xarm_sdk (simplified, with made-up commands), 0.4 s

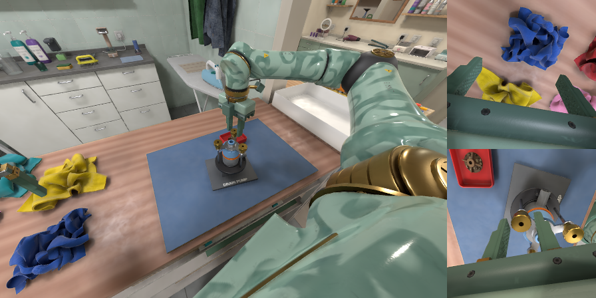R 425 -345 185, 0 -1 -100, -100 -8 1, 37. L 525 222 206, 0 0 -100, 0 100 0, 110. Base. Head -40 46. Camera 133 -52 514, 54 -44 -72, -64 -77 0
right.set_servo_cartesian([425.4, -344.7, 185.4, 179.7, -0.3, -85.6])
right.set_gripper_position(284)
left.set_servo_cartesian([525.2, 221.9, 206.3, 180.0, 0.0, -179.9])
left.set_gripper_position(850)
base.move(0.0, 0.0, 0.0)
head.move(-39.6, 45.8)

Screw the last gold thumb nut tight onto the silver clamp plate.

right.set_servo_cartesian([423.0, -315.8, 209.3, 179.7, -0.2, -55.2])
left.set_servo_cartesian([525.2, 222.1, 206.3, 180.0, 0.0, -179.9])
